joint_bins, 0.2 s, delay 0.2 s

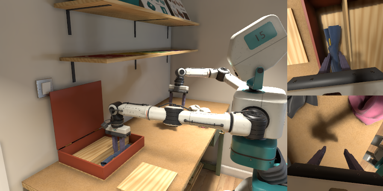R joints 113 37 -106 78 120 -84 -52, 533 -178 148, -1 24 -97, -100 -1 0, 77. L joints 93 18 -108 20 107 -89 -88, 643 331 22, -3 0 -100, 100 1 -3, 30. Torso joints 255. Base. Camera 30 1109 596, 49 -83 -25, -86 -51 -1

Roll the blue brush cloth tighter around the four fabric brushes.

128 128 128 128 128 128 128 153 128 128 128 128 128 128 128 49 128 128 128 128
